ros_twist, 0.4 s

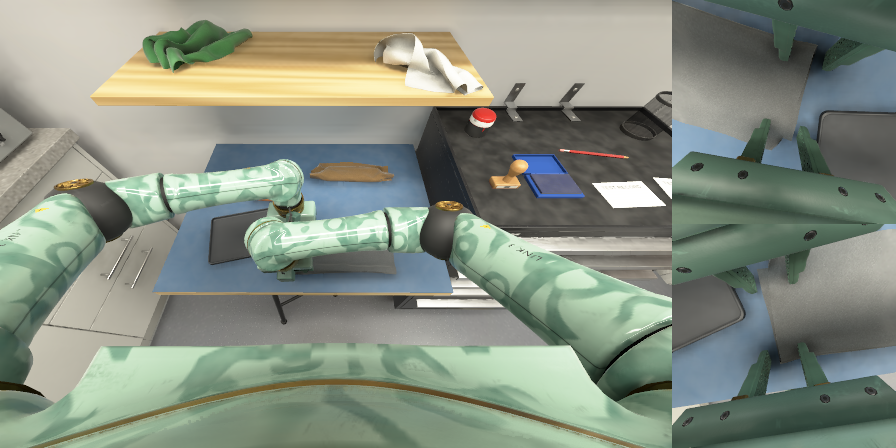R 334 104 834, 16 -2 -99, 4 -100 3, 38. L 429 102 834, -7 -4 -100, -3 100 -3, 38. Base. Head 0 58. Camera 126 0 1382, 53 0 -85, 0 -100 0

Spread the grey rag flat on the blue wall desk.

right_twist: {linear: {x: 0.000, y: -0.003, z: 0.000}, angular: {x: -0.01, y: 0.00, z: 0.00}}
right_gripper: {position: 0.033}
left_twist: {linear: {x: 0.000, y: -0.004, z: 0.000}, angular: {x: -0.01, y: 0.00, z: 0.00}}
left_gripper: {position: 0.033}
cmd_vel: {linear: {x: 0.000, y: 0.000}, angular: {z: 0.000}}
head: {pan: 0.00, tilt: 0.00}
